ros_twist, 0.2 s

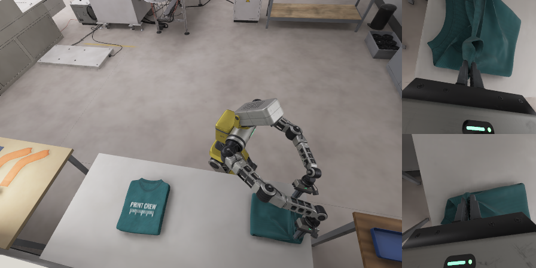R 578 -387 87, -13 -54 -83, -88 -32 35, 7. L 500 -175 89, -12 -55 -82, -88 -32 34, 7. Base. Camera 291 -806 1391, -35 48 -81, 85 52 -6

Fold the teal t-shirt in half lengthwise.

right_twist: {linear: {x: 0.039, y: 0.014, z: -0.093}, angular: {x: 0.00, y: 0.12, z: -0.03}}
right_gripper: {position: 0.007}
left_twist: {linear: {x: 0.041, y: 0.013, z: -0.094}, angular: {x: 0.03, y: 0.13, z: -0.02}}
left_gripper: {position: 0.007}
cmd_vel: {linear: {x: 0.000, y: 0.000}, angular: {z: 0.00}}
